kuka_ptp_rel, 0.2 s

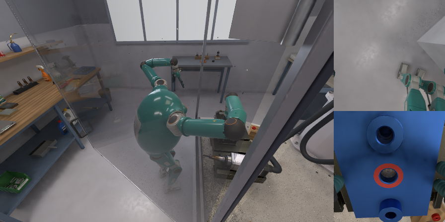R joints -44 130 77 121 109 -82 -5, 387 -261 1031, 10 -5 -99, 45 90 0, 107, tips 0 -63 145, 12 62 147, -12 61 147. L joints 113 129 -67 143 -66 92 -31, 273 374 1081, 22 7 -97, 30 -95 0, 126, tips 0 75 145, 12 -74 147, -12 -74 147. Torso joints 445. Base. Camera -197 -799 1727, 22 76 -62, 95 -31 -4

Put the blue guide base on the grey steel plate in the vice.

R: PTP_REL {A1 5.06, A2 0.03, A3 1.96, A4 -0.48, A5 4.80, A6 -4.98, A7 3.05}
R: GRIP(86.0)
R: SET_thumb({thumb_x 0.0, thumb_y 18.2, thumb_z 0.7})
R: SET_index({index_x 0.0, index_y -10.8, index_z 0.8})
R: SET_middle({middle_x 0.0, middle_y -10.9, middle_z 0.8})
